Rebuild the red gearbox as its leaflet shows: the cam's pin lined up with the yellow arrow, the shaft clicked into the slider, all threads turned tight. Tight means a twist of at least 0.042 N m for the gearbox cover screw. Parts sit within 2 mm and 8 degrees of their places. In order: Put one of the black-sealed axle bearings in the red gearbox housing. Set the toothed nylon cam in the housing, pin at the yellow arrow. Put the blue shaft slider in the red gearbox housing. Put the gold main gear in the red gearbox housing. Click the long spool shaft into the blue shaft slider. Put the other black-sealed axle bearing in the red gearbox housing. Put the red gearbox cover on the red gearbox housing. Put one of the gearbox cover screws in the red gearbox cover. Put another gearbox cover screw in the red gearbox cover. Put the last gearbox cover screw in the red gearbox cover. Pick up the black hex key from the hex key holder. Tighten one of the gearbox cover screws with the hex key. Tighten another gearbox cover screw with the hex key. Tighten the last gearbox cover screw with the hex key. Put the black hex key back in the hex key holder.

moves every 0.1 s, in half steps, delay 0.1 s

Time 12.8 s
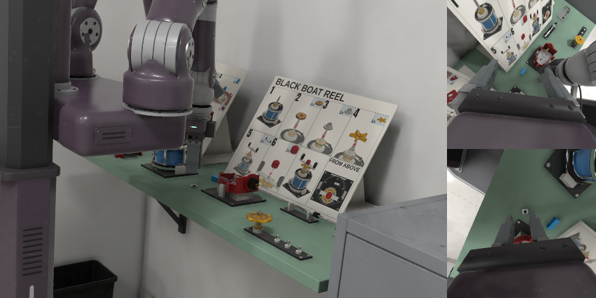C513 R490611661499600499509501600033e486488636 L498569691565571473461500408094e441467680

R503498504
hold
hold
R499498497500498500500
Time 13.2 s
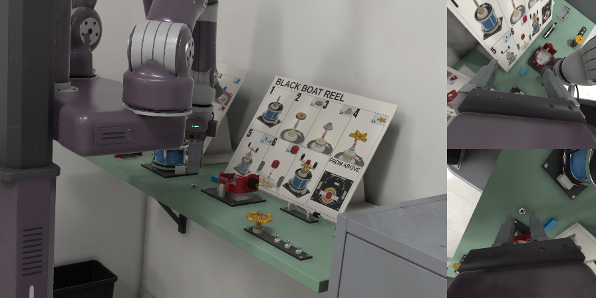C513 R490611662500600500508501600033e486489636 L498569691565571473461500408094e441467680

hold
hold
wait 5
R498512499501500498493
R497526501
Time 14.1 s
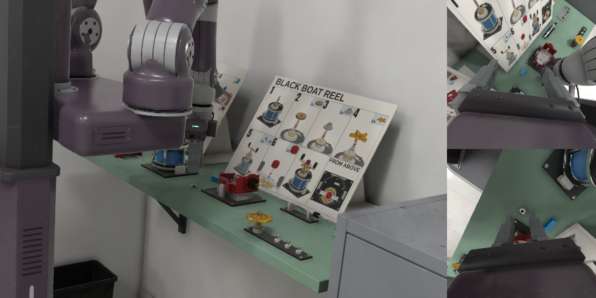C513 R490612662500600500507500600027e486489636 L498569691565571473461500408094e441467680

R497534501
R497532501503500499500
R496528498
R496520498
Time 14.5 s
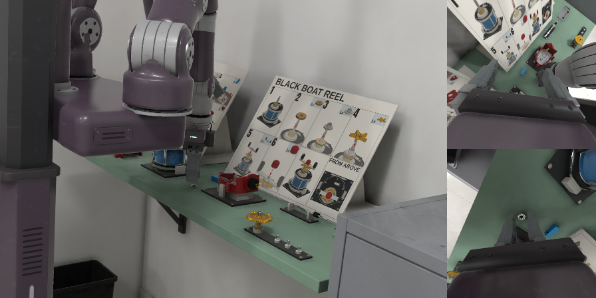C513 R489618662501600500507500600026e485494639 L498569691565571473461500408094e441467680

hold
hold
R499498497
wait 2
R501502498
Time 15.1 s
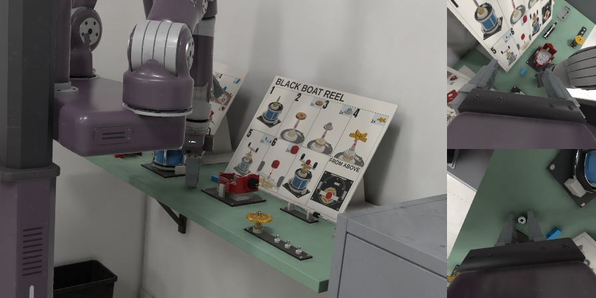C513 R489620662501600500507499600026e485496640 L498569691565571473461500408094e441467680

R504506497
R504508497
R504508497
R504508497
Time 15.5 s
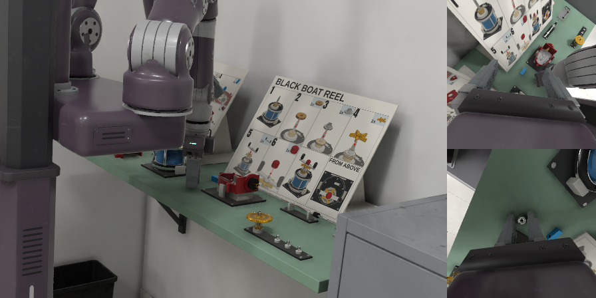C513 R490622662501600500507500600026e486498640 L498569691565571473461500408094e441467680

R505508496
R504508497
R499498497
hold
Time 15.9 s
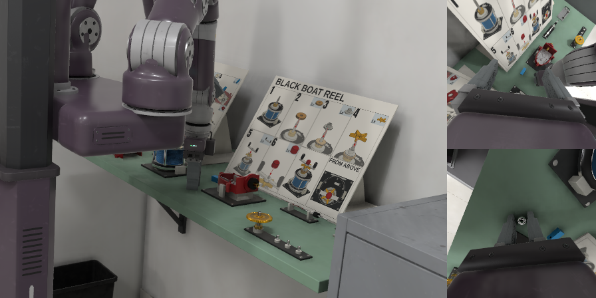C513 R490622662500600500507500600026e486498641 L497569691565571473461500408094e441468680

hold
hold
hold
hold
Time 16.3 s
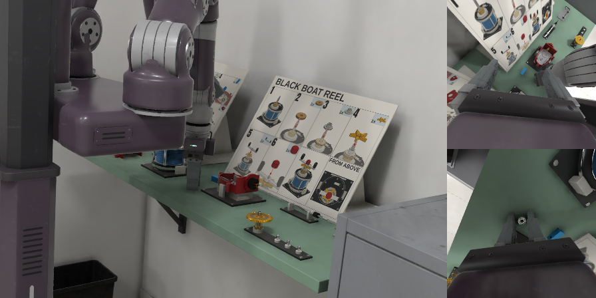C513 R490622662500600500507500600026e486498640 L498569691565571473461500408094e441467680

R501496498
R501494498499500502474
hold
R499498497500500500500
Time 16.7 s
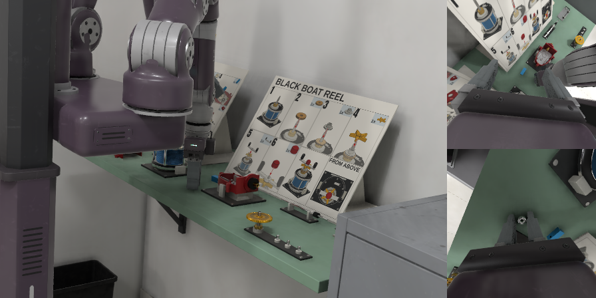C513 R490622662500600500507500600015e487498640 L498569691565571473461500408094e441467680

hold
hold
hold
R501482498
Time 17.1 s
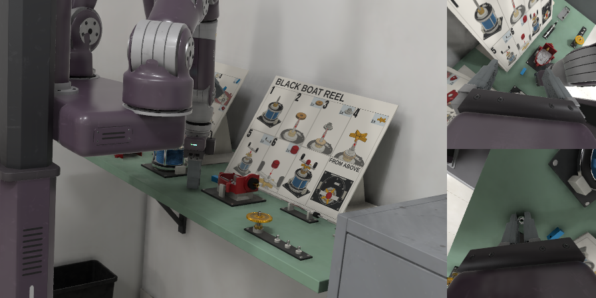C513 R490622662500600500507500600015e486498640 L498569691565571473461500408094e441467680

R505464496
R524450486500502500500
R546444475500506500500
R568438466500514500500
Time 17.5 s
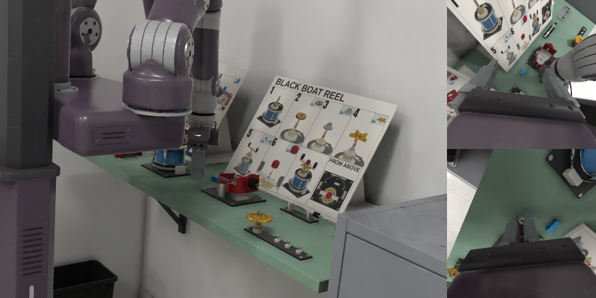C513 R495613660500600501509499600015e490490635 L497569691565571473461500408094e441467680

R581438460498524499500
R580444461498536499500
R571452466498542499500
R556468471498540499500
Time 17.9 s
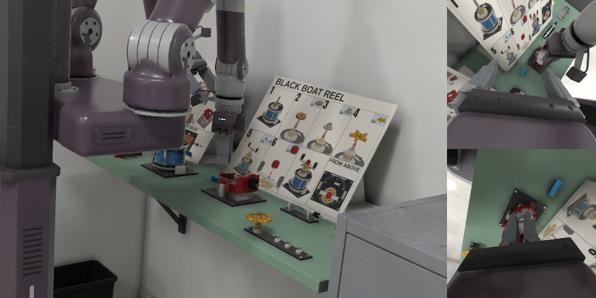C513 R510601653500600501532500595015e499480626 L498569691565571473461500408094e441468680

R544484478498534499500
R525502487498520499500
R510512494500508500500
R501512498
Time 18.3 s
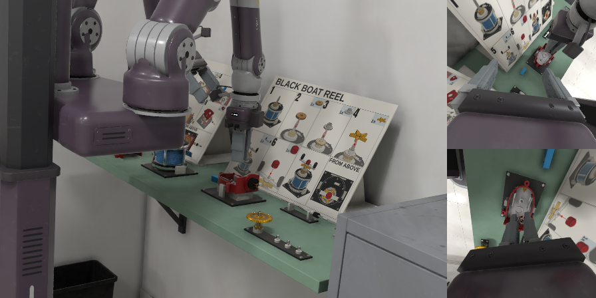C513 R517601650500600500546500589015e503480624 L498569691565571473461500408094e441467680

hold
hold
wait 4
R497522494
R494542490498500499500
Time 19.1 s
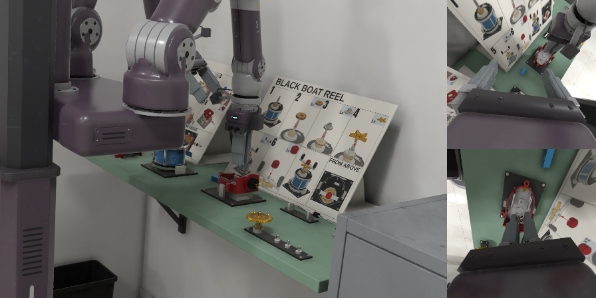C513 R517602650500600500547500589015e503482625 L498569691565571473461500408094e441467680

R494536490
R497518494
R497506496500500500500
hold
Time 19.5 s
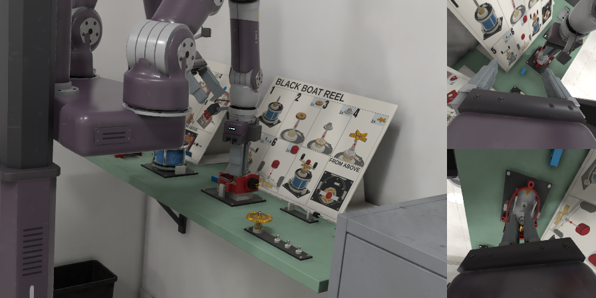C513 R516608649500600499547501589015e504486627 L498569691565571473461500408094e441467680

hold
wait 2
R502498496
R503498495499500502500
R504500493
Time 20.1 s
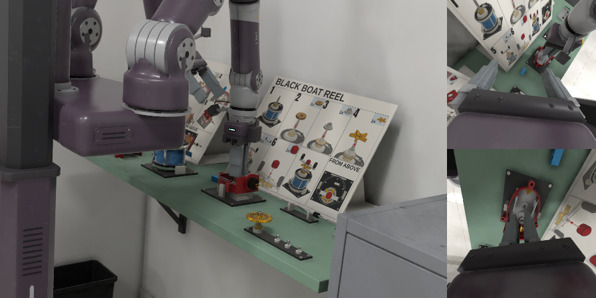C513 R516608649499600498547502588015e505486627 L498569691565571473461500408094e441467680

R503504495
R501508498
R501510498
R499510497
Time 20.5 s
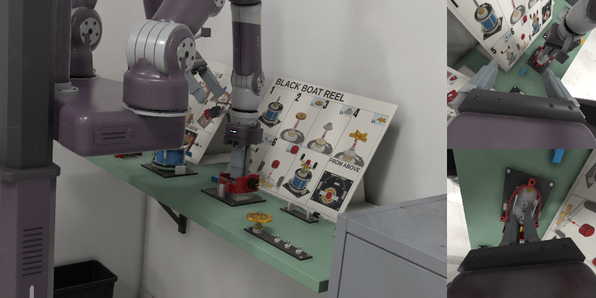C513 R517610648499600498547502588015e505487627 L498569691565571473461500408094e441467680

R499510497
R498508499
R498508499
R499508497
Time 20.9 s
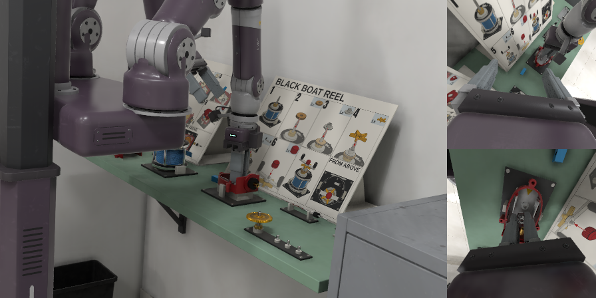C513 R516612648499600498547502588015e506489629 L498569691565571473461500408094e441467680

R499510497
R499510497
R499510497
R499506497
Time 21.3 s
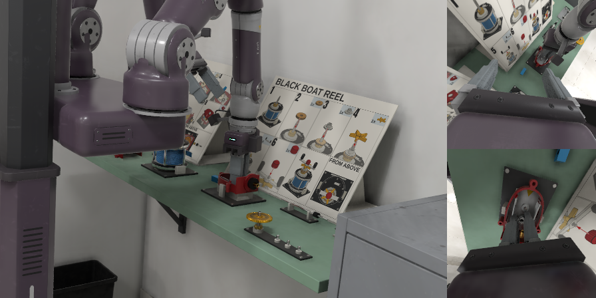C513 R516615648499600498547502588015e506491629 L498569691565571473461500408094e441467680

hold
hold
R499502497500500500510
R499500497500500500504
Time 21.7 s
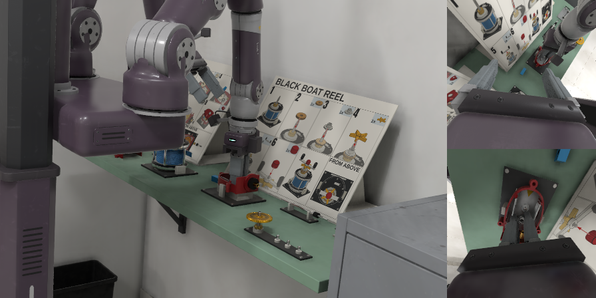C513 R516615648499600498547502588021e507491629 L498569691565571473461500408094e441468680

hold
hold
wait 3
R501478498
R502454496500500500533
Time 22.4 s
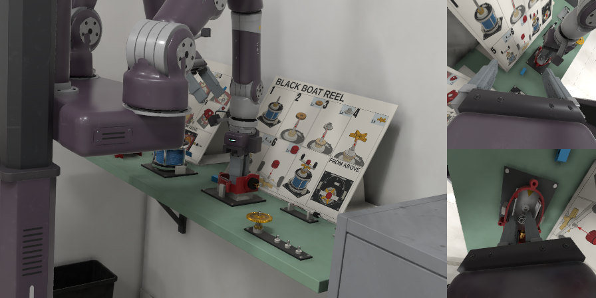C513 R516614648499600498546502589019e506490629 L498569691565571473461500408094e441468680

R506430489
R516422479500498500500
R545442447500492500500
R573472415500488500500
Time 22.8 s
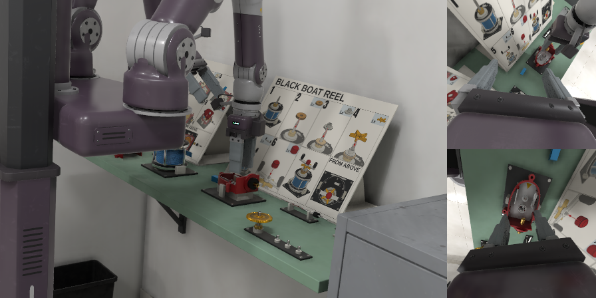C513 R519600645499600499545501589052e506478620 L497569691565571473461500408094e441467680

R588498395500488500500
R594510394500486500500
R598512403498486499500
R607510415498488499500
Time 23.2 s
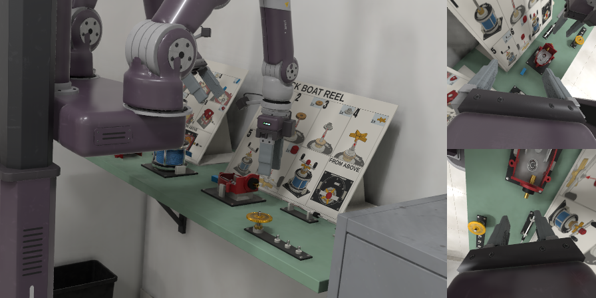C513 R538600626498600500536500593052e521478606 L498569691565571473461500408094e441467680

R619510432497490496500
R629510447497490496500
R634508454499490497500
R631508455499492497500
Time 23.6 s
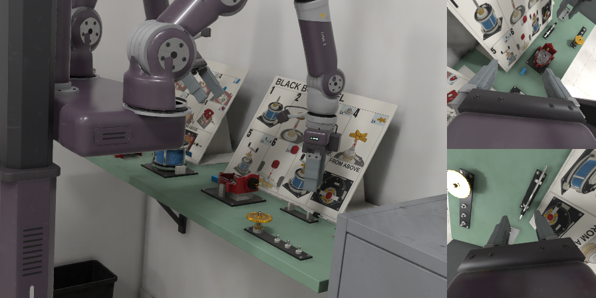C513 R563602614498600500529500596052e534486597 L498569691565571473461500408094e441467680

R628508458499492497500
R620508463499492497500
R607508467499492497500
R589512471499494497500
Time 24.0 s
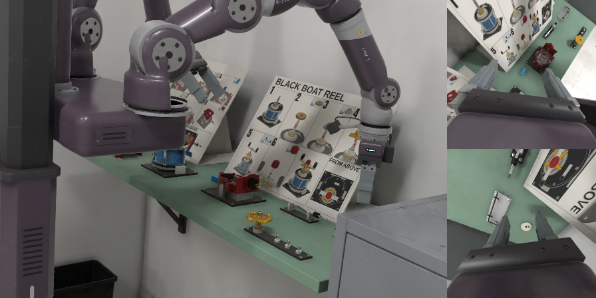C513 R589604607498600501524500597052e544499590 L498569691565571473461500408094e441467680

R563522480499496497500
R539532487
R519530494
R506522497
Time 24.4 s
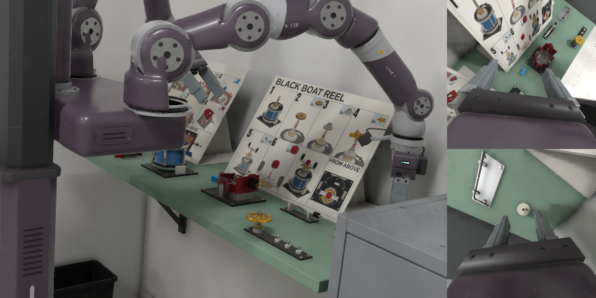C513 R601610603498600500521500598052e549510589 L498569691565571473461500408094e441467680

R500512500
R498506499
hold
hold
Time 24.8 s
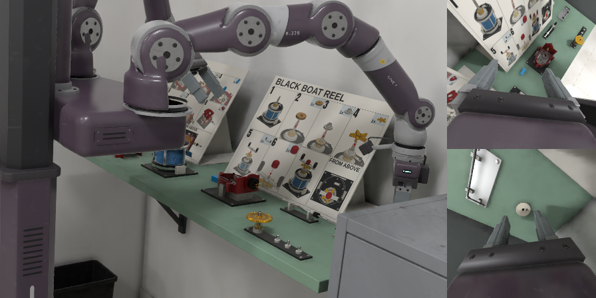C513 R602612603499600500521500598052e549511589 L498569691565571473461500408094e441467680

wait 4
R497498501
R496498503
hold
hold
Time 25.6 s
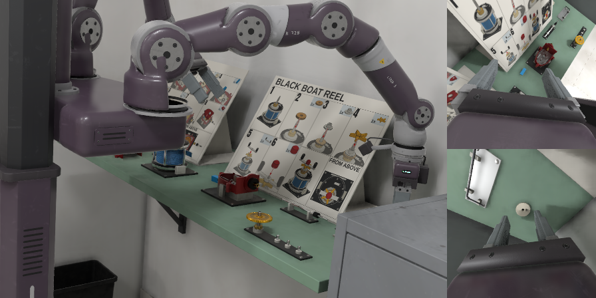C513 R601612603499600500521500598052e549511589 L498569691565571473461500408094e441467680

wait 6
R495508502501504498493
R492520507499506497500
R492528507499506497500
R493528505
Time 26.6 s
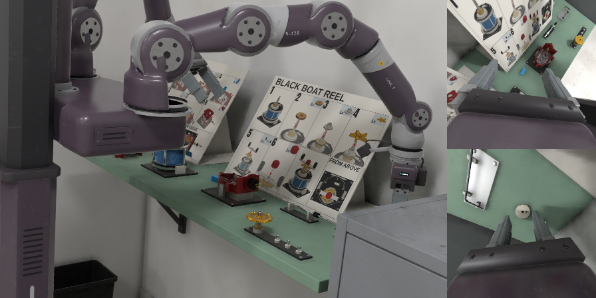C513 R601615604500600500524500597045e549513590 L498569691565571473461500408094e441467680

R494522503500502500500
R495516502
R498512499
R501510498
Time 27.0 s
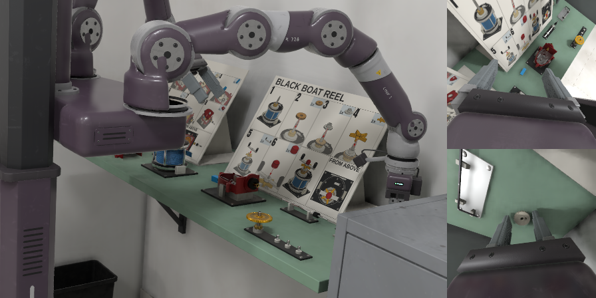C513 R600620605500600500525500597045e550516590 L498569691565571473461500408094e441467680

R504508497
R503508499
hold
R498500499
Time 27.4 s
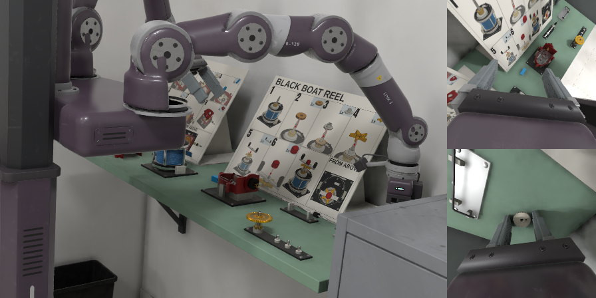C513 R601622604500600500525500597045e550519590 L498569691565571473461500408094e441467680

hold
R498498499500500500460
R498498499500500500460
R498498499500500500467
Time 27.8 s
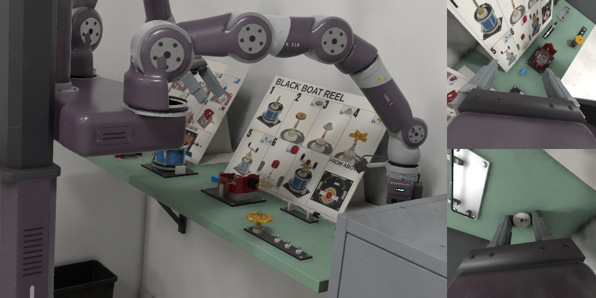C513 R601622604500600500525500597033e550519590 L498569691565571473461500408094e441467680

hold
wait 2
R497480501
R497458501
R498432499
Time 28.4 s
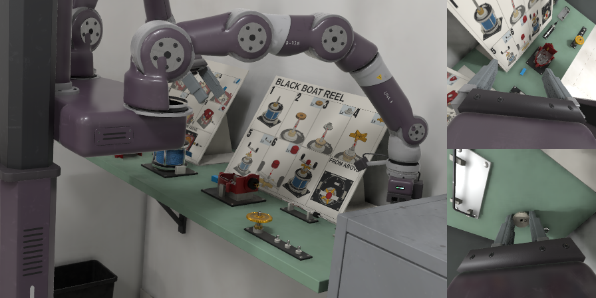C513 R601619604500600500525500597033e550515590 L498569691565571473461500408094e441467680

R494414499
R469402503500500500500
R438404510
R400436516
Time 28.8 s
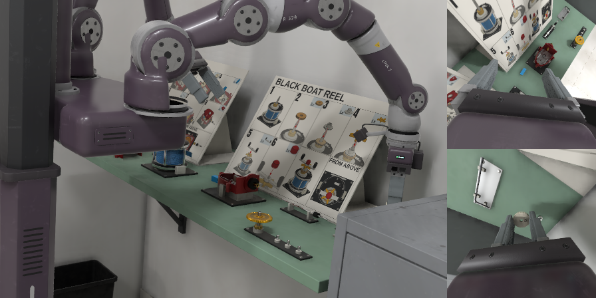C513 R595600605502600500525499597033e544497590 L498569691565571473461500408094e441467680

R375474521501498503500
R362496523501496503500
R361498522
R359500521500498504500
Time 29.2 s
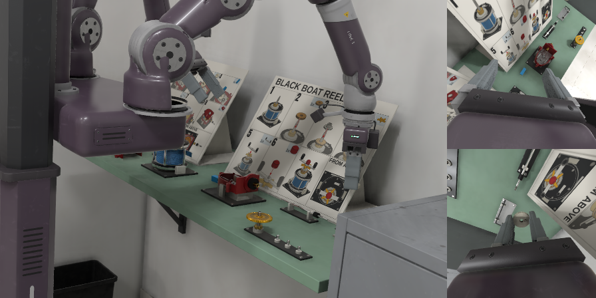C513 R568597609502600500524499597033e532482594 L498569691565571473461500408094e441467680

R359500521501498503500e452458531 Le498500499
R359500521501496503500
R360500524501494503500
R367500540501486503500
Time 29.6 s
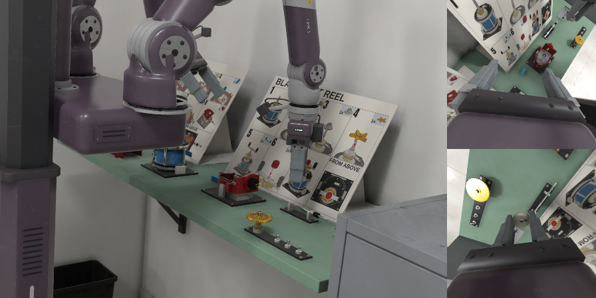C513 R540597613501600500521500598033e520474600 L498569691565571473461500408094e441468680

R381500561501472503500
R408500591499448502500
R435500615499430502500
R455498626501422503500
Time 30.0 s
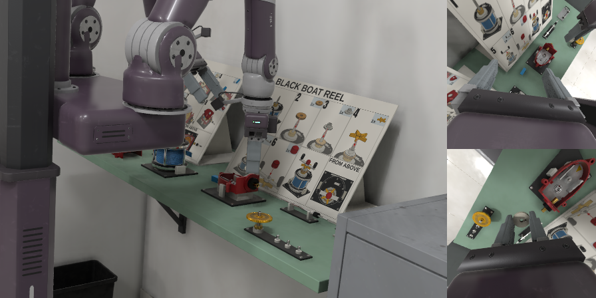C513 R520597630502600499488501599033e507473613 L498569691565571473461500408094e441468680

R460502620501424503500
R468516601502434501500
R476532578502450501500
R484546546502470501500
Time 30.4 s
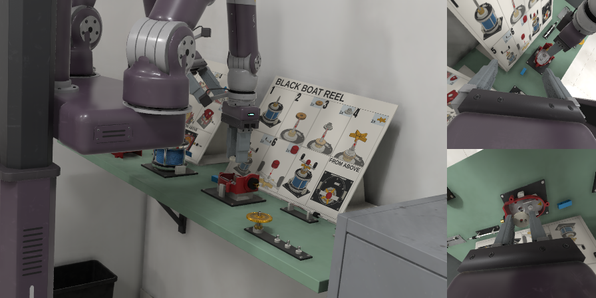C513 R513601651501600499444501583033e500480625 L498569691565571473461500408094e441468680

R492550519
R499540502
R499526497
R499514497
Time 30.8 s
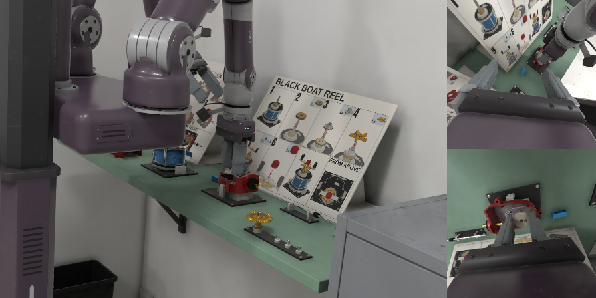C513 R513609654500600499440501580033e501487629 L498569691565571473461500408094e441468680

hold
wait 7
R501500498
R502500496
hold
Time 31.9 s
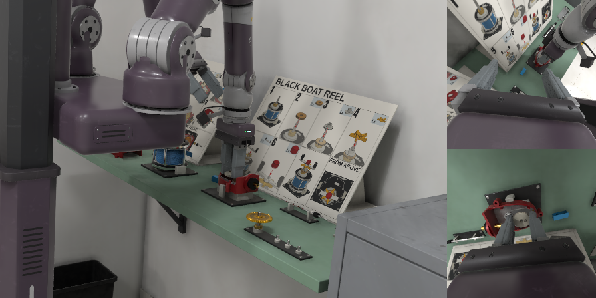C513 R513610654501600500440501580033e502488630 L498569691565571473461500408094e441468680

R499498497
hold
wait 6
R499500497499500502500
R498504495498500504500
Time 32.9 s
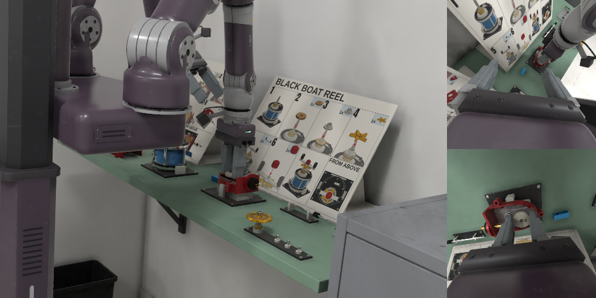C513 R513610654500600499440501580033e502488630 L498569691565571473461500408094e441468680

R498508495497500505500
R500508496
R501508498
R501508498
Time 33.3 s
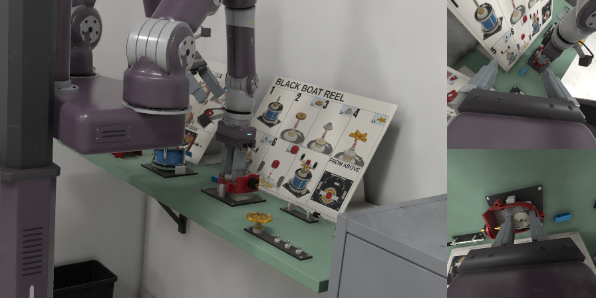C513 R513612653498600498440500580033e503490631 L498569691565571473461500408094e441468680

R499508497
R499508497
R499508497
hold
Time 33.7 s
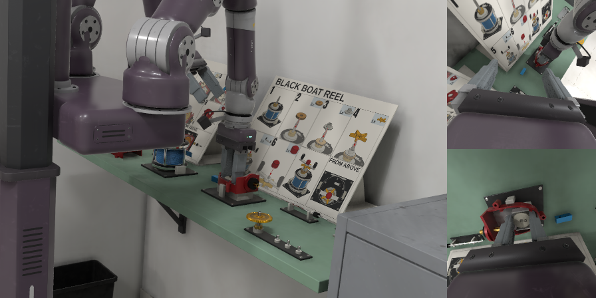C513 R513614653498600498440500580033e503491631 L497569691565571473461500408094e441468680

R499498497
hold
hold
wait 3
R499500497500500500510
